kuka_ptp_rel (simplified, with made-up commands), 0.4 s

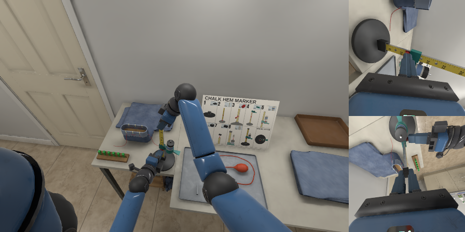R joints -36 46 73 23 -102 -46, 547 226 1107, -2 45 -89, -100 -1 1, 13. L joints 4 -21 109 15 -20 -108, 510 229 929, 93 -2 -36, 36 -3 93, 0. Torso joints 745. Base. Camera 106 24 1672, 66 21 -72, 30 -95 0

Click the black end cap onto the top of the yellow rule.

R: PTP_REL {A1 0.07, A2 -0.71, A3 -2.92, A4 -0.16, A5 3.12, A6 -1.35}
R: GRIP(0.0)
L: PTP_REL {A1 0.28, A2 0.60, A3 -0.61, A4 0.62, A5 -0.30, A6 -0.60}
